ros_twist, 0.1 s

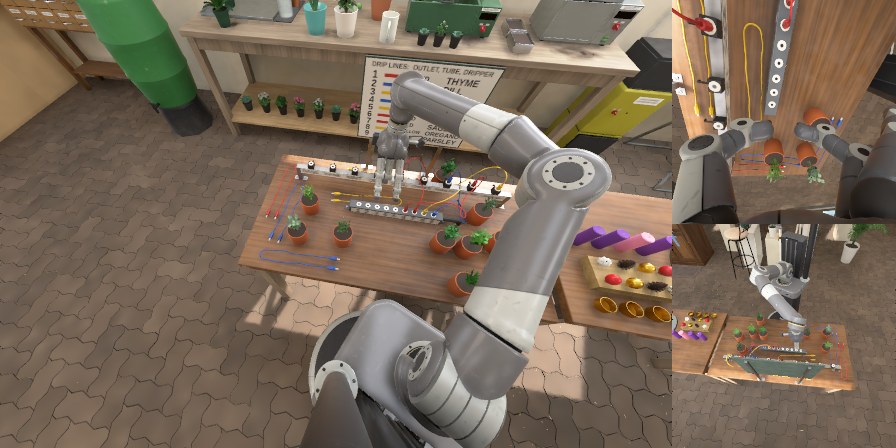R 539 374 236, -17 -1 -99, -83 -54 15, 25, tips 0 -25 158, 30 125 157, 0 23 160, -30 123 159. Base. Head 35 61. Camera -6 195 856, 40 28 -87, 57 -82 0

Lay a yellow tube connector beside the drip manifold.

twist: {linear: {x: -0.053, y: 0.147, z: -0.108}, angular: {x: 0.35, y: 0.19, z: -0.55}}
gripper: {position: 0.025}
thumb: {thumb_x: 0.000, thumb_y: 0.000, thumb_z: 0.000}
index: {index_x: 0.000, index_y: 0.000, index_z: 0.000}
middle: {middle_x: 0.000, middle_y: 0.000, middle_z: 0.000}
ring: {ring_x: 0.000, ring_y: 0.000, ring_z: 0.000}
cmd_vel: {linear: {x: 0.000, y: 0.000}, angular: {z: 0.00}}
head: {pan: 0.00, tilt: 0.00}
